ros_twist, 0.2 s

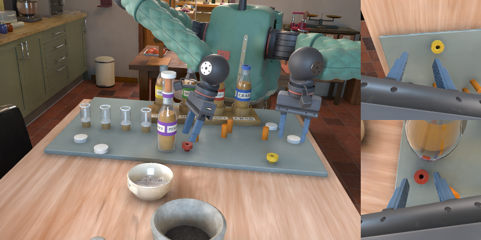R 847 53 998, 20 -23 -95, -76 -65 0, 49. L 795 342 1035, 0 0 -100, 0 -100 0, 49. Base. Camera 1735 361 1449, -86 -33 -40, -38 93 4

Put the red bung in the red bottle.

right_twist: {linear: {x: 0.000, y: 0.001, z: -0.068}, angular: {x: 0.00, y: 0.00, z: 0.00}}
right_gripper: {position: 0.048}
left_twist: {linear: {x: 0.000, y: 0.000, z: 0.000}, angular: {x: 0.00, y: 0.00, z: 0.00}}
left_gripper: {position: 0.049}
cmd_vel: {linear: {x: 0.000, y: 0.000}, angular: {z: 0.00}}
